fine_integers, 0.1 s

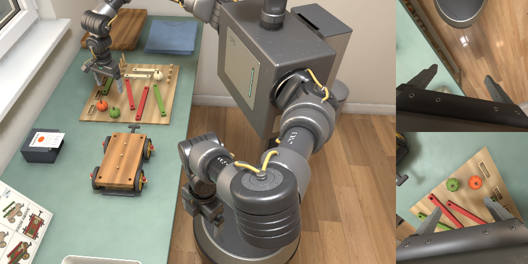R 510 -431 907, 0 0 -100, 68 -74 0, 100. L 365 299 939, 0 0 -100, -41 91 0, 110. Base. Camera 526 727 1761, -23 -65 -72, -94 34 0
50980,-43117,90700,-29249,-11419,-39,9995,36511,29903,93942,-6519,30723,-74,11000,0,0,0

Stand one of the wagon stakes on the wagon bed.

50526,-44979,90776,-29560,-10584,-38,5995,36504,29794,93984,-6515,30719,-60,11000,0,0,0
